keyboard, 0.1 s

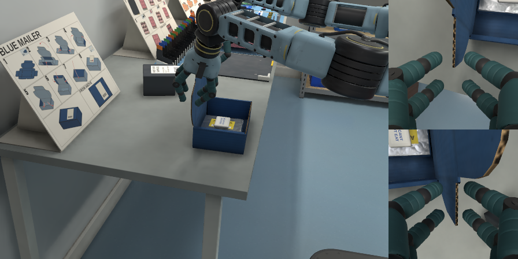R 64 421 1235, -30 93 -22, -93 -24 27, 22, tips 18 -19 131, 19 19 131, -19 19 131, -19 -19 131. L 12 411 957, -20 93 32, 97 23 -7, 23, tips 19 19 132, 19 -20 131, -19 -19 131, -19 19 131. Base. Camera 592, 2 47 88, 100 -4 0

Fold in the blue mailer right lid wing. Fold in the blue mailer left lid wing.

L> d1 f2 w7 x1
